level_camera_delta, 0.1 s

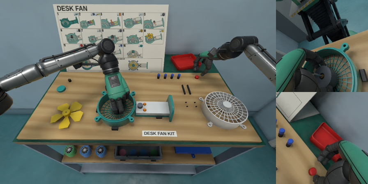R 319 408 504, 0 100 -1, -32 0 95, 32, tips 15 24 125, 24 70 125, 6 71 125, -10 40 66, -21 39 59. L -88 415 293, 0 100 1, -37 0 93, 43, tips 17 -17 124, 24 -75 125, 6 -75 125, -10 -43 56, -22 -41 51. Base. Head 0 40. Camera 469, 0 75 66, 100 0 0

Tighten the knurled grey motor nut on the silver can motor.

R500500500500500500501t500500500i500499500m500500500r500500500l500499500 L500501499500502500487t499500500i500499500m500500501r500500500l501500500 B500500500
